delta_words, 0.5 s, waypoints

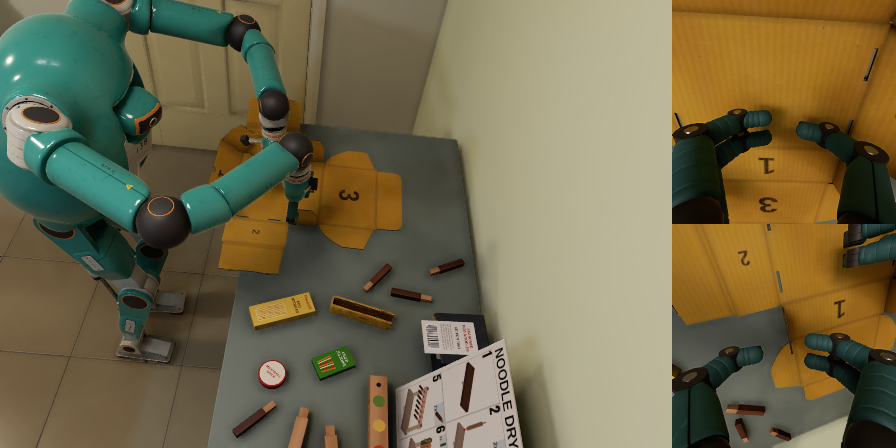R 9 1003 862, 6 97 21, 20 -22 95, 40, tips 0 -29 129, 12 28 131, -12 28 131. L -62 1078 1030, 0 100 1, 7 -1 100, 23, tips 0 21 130, 12 -20 130, -12 -20 130. Base. Camera 1956, 8 77 63, 100 -10 0

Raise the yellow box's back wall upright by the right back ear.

R left 3 up 12 near 19 tipaway 3 cw 6 open 1t500501500i500501500m500500501 L left 1 up 9 near 10 tipaway 0 open 1t500500500i500500500m500500500 B500500500
